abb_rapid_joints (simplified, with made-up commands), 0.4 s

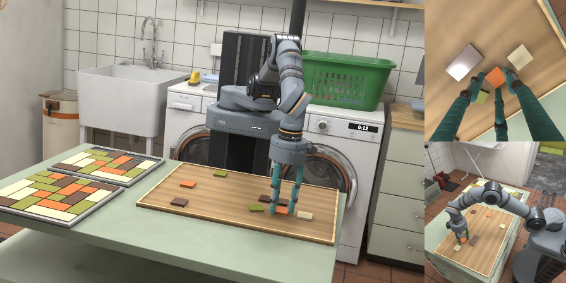R joints -49 26 49 80 -16 60 4, 575 285 30, 0 0 -100, -4 100 0, 48. Torso joints 705. Camera 1891 456 573, -92 -27 -27, -31 95 9
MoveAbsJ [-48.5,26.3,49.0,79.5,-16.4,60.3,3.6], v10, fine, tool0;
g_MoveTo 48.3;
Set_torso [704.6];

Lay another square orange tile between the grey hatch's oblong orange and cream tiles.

MoveAbsJ [-48.1,30.5,40.6,89.6,-15.7,58.1,0.1], v150, fine, tool0;
g_MoveTo 38.6;
